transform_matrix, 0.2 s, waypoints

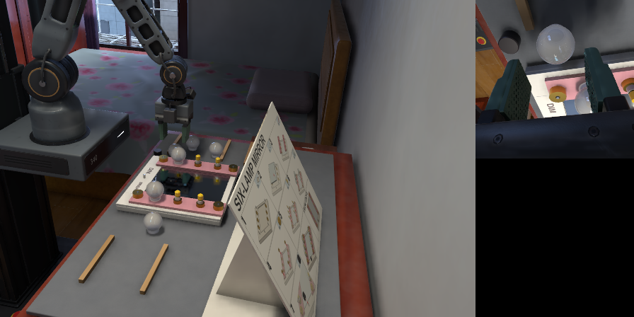R 370 73 84, -1 0 -100, 100 0 -1, 54. Base. Camera 716 -966 599, -13 87 -47, 98 18 6
matrix: -0.002 1.000 -0.006 0.370 1.000 0.002 -0.002 0.073 -0.002 -0.006 -1.000 0.084; gripper: 0.054
base: 0.000 0.000 0.000

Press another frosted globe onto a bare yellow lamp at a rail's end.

matrix: -0.003 1.000 -0.007 0.370 1.000 0.003 -0.001 0.073 -0.001 -0.007 -1.000 0.080
